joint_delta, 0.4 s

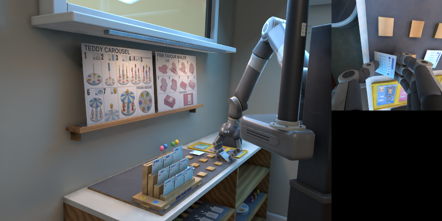R joints 23 51 17 108 -23 20 -40, 604 -48 42, 14 11 -98, 77 62 18, 33, tips 0 -32 175, 30 24 177, 0 24 177, -30 24 177. Torso joints 802. Base. Camera -671 697 478, 94 -30 -14, -30 -95 3

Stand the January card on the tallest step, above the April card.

R523498512514503482492482t500513501i500494501m500494501r500493501 B500500500
